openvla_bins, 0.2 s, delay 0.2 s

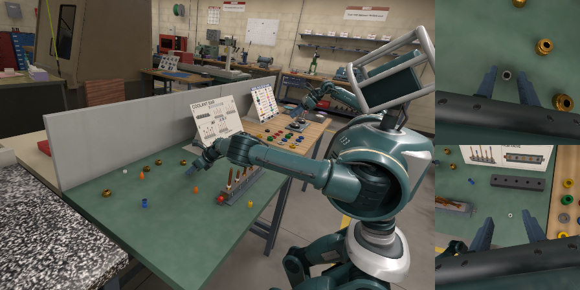R 402 -164 1232, -68 60 43, 22 -40 89, 50. L -125 117 1069, -67 53 52, 39 -34 85, 36. Base. Camera 586, 10 -90 -42

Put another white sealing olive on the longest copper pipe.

128 128 128 128 128 128 116 128 128 128 128 128 128 84 128 128 128
